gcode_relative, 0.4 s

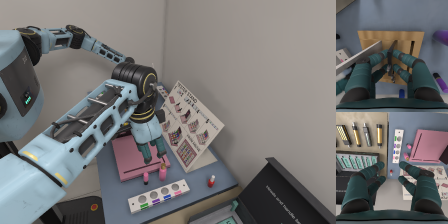R 453 -270 376, 15 3 -99, -20 98 0, 29, tips 19 -23 131, 19 23 131, -19 23 131, -19 -23 131. L 507 434 99, 16 -3 -99, -97 19 -16, 2, tips 19 7 130, 19 -11 131, -19 -10 130, -19 8 131. Base. Camera 384 -593 767, 26 75 -61, 96 -27 7

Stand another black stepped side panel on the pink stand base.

T1 G91 G1 X0.0 Y0.0 Z0.0 A0.0 B0.0 C0.0 S29.1
T2 G91 G1 X-17.6 Y-11.4 Z56.2 A0.1 B0.3 C6.2 S0.0
T2 M100 (thumb) 0.0 1.1 0.8
